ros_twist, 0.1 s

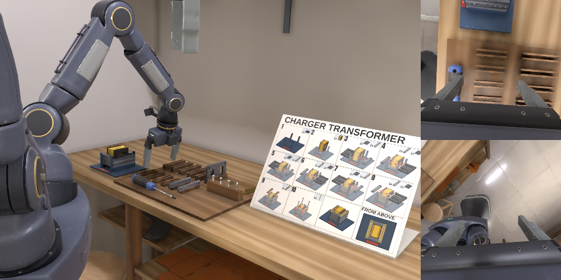R 347 -279 481, 0 0 -100, 0 -100 0, 110. L 378 454 79, -14 23 -96, 81 59 2, 110. Base. Camera 259 -889 493, 20 95 -25, 98 -20 3

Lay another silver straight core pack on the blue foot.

right_twist: {linear: {x: 0.000, y: -0.004, z: 0.000}, angular: {x: 0.00, y: 0.00, z: 0.00}}
right_gripper: {position: 0.110}
left_twist: {linear: {x: 0.159, y: -0.201, z: 0.007}, angular: {x: 0.69, y: 0.54, z: 0.04}}
left_gripper: {position: 0.110}
cmd_vel: {linear: {x: 0.000, y: 0.000}, angular: {z: 0.00}}
